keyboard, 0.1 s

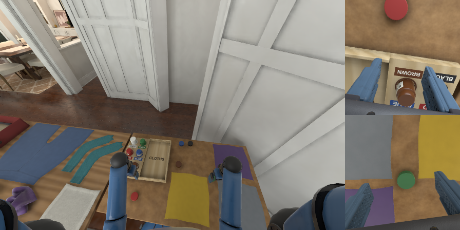R 275 757 215, 0 100 0, -100 0 -4, 94. L -253 764 238, 0 100 0, -99 0 14, 62. Base. Camera 875, 0 71 71, 100 0 0

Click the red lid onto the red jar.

L> d5 f3 s21
